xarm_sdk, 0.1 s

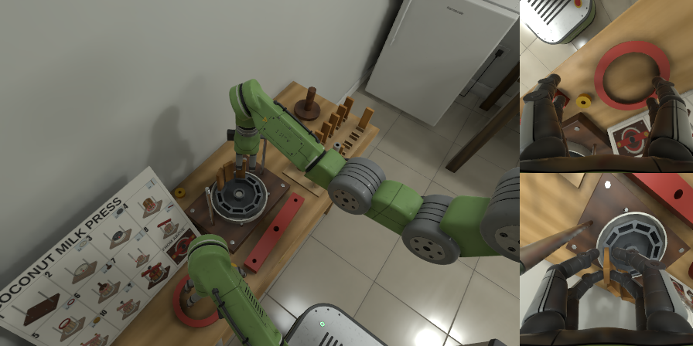R 623 -198 149, 1 0 -100, -59 81 -1, 17, tips 19 -17 147, 18 17 146, -18 11 144, -18 -10 144. L 462 114 63, 0 0 -100, 58 81 0, 126, tips 18 74 147, 18 -74 146, -18 -74 147, -18 74 146. Base. Camera 293 222 928, 30 -45 -84, -78 -62 5
right.set_servo_cartesian([623.5, -198.3, 148.6, -179.7, 0.2, -143.9])
right.set_gripper_position(116)
right.move_thumb(18.7, -16.7, 146.6)
right.move_index(18.4, 16.5, 146.4)
right.move_middle(-18.4, 10.5, 144.0)
right.move_ring(-18.4, -10.2, 143.9)
left.set_servo_cartesian([462.0, 113.5, 63.1, -179.9, 0.0, 144.3])
left.set_gripper_position(850)
left.move_thumb(18.3, 73.8, 146.6)
left.move_index(18.4, -74.3, 146.3)
left.move_middle(-18.4, -74.3, 146.7)
left.move_ring(-18.4, 74.1, 146.3)
base.move(0.0, 0.0, 0.0)

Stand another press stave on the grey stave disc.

right.set_servo_cartesian([623.6, -198.4, 145.7, -179.7, 0.3, -144.0])
right.set_gripper_position(117)
right.move_thumb(18.6, -17.2, 147.3)
right.move_index(18.4, 17.0, 145.8)
right.move_middle(-18.4, -5.0, 136.5)
right.move_ring(-18.4, 5.5, 136.3)
left.set_servo_cartesian([462.1, 113.4, 63.0, -179.9, 0.0, 144.3])
left.move_thumb(18.3, 74.1, 146.7)
left.move_index(18.4, -74.3, 146.2)
left.move_middle(-18.4, -74.1, 146.1)
left.move_ring(-18.4, 74.2, 146.2)
base.move(-0.1, 0.0, 0.0)
